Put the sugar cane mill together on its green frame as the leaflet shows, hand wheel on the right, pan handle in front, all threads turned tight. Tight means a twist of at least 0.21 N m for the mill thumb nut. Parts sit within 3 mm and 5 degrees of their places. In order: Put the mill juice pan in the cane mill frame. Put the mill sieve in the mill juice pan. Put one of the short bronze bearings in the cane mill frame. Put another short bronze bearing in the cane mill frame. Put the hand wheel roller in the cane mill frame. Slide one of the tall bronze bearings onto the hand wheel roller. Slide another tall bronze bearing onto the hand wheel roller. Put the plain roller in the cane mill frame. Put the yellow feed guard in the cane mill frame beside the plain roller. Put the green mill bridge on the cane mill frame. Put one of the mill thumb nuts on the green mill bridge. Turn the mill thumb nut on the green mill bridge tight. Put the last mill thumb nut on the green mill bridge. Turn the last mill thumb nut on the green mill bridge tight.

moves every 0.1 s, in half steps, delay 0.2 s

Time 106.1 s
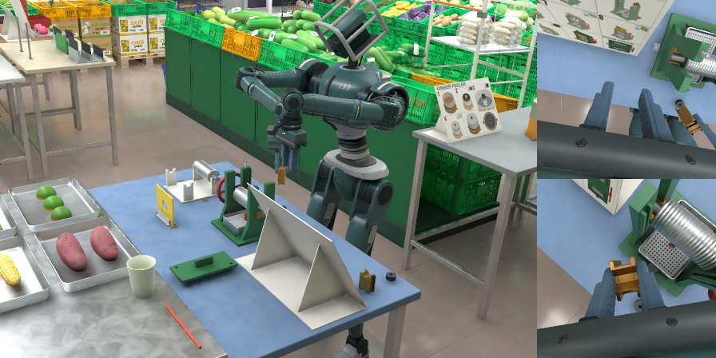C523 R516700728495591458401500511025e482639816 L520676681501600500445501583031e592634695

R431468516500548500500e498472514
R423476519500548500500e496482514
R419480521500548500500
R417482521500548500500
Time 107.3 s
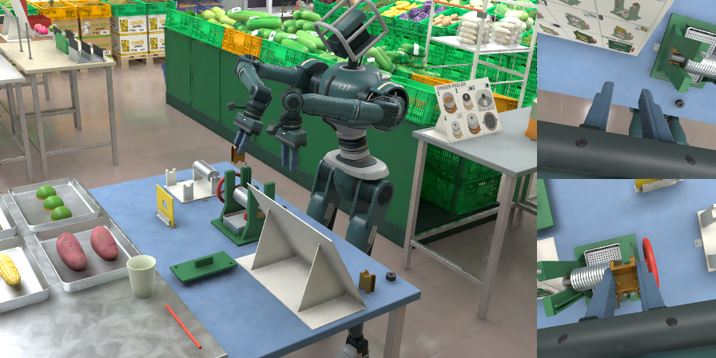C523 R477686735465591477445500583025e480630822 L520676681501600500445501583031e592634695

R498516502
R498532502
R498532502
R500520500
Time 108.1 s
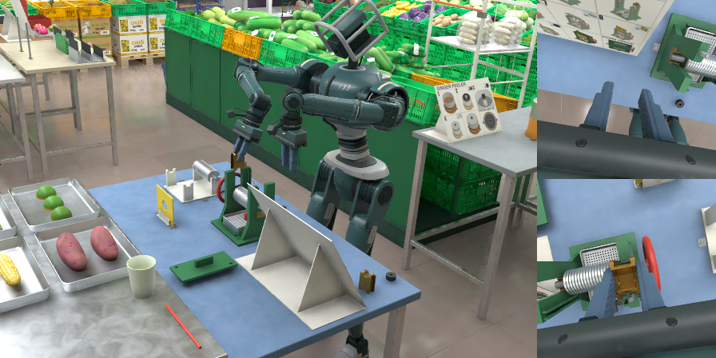C523 R477692736465591476444500583025e479633821 L520676681501600500445501583031e592634695

R506504492
R506504490
hold
R504500496
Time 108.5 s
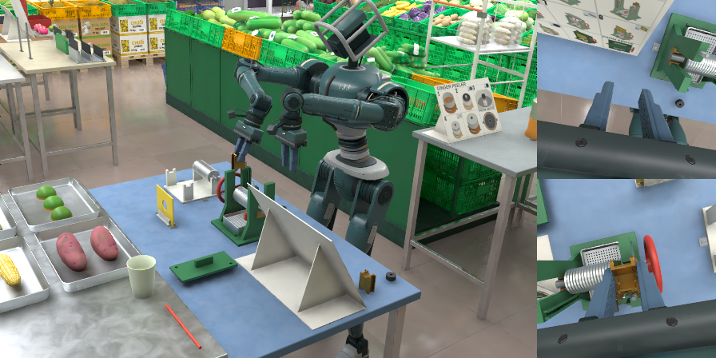C523 R477693735465591477445499583025e480633821 L520676681501600500445501583031e592634695

R502504498
R500508502
R500506502
R500500502500500500500
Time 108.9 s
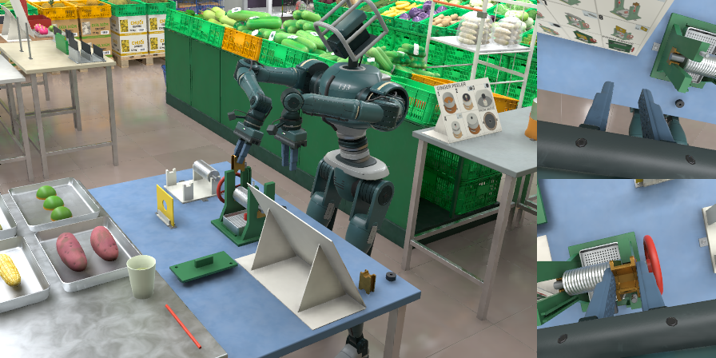C523 R477694735464591477445499583025e480634820 L520676681501600500445501583031e592634695

hold
hold
R500522500
R500546500
R500554500
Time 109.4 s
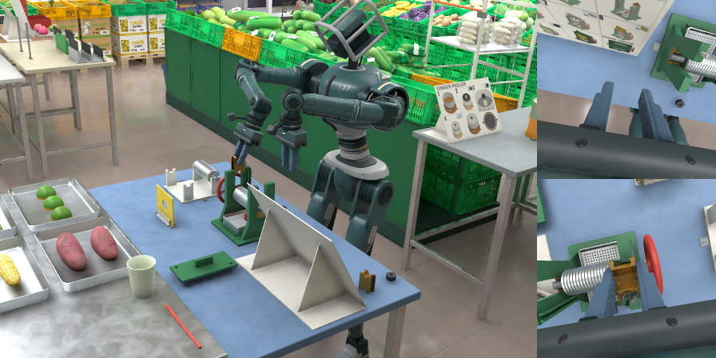C523 R477695735465591477444499583025e480634820 L520676681501600500445501583031e592634695

R500552502
R502552502
R502548502
R500534500
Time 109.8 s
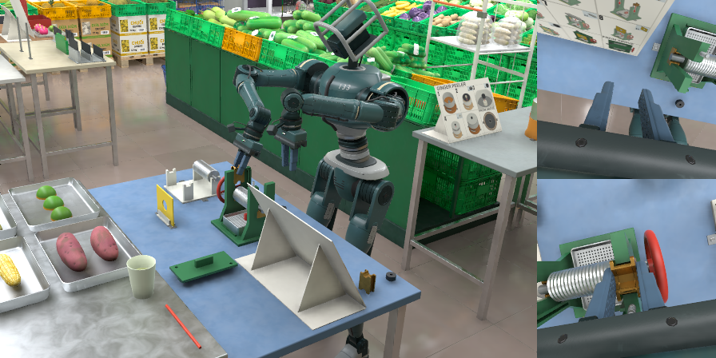C523 R477706735465591477444500583025e479640819 L520676681501600500445501583031e592634695

R500520500
R502510500
R502502502
hold
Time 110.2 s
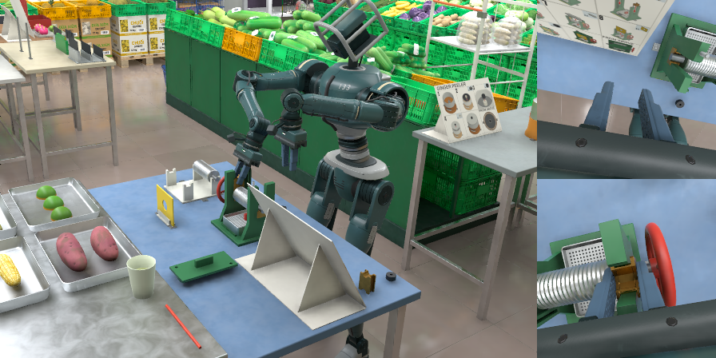C523 R477715735465591477445500583025e479645818 L520676681501600500445501583031e592634695

hold
R500502500500500500510
R500502500500500500506
hold
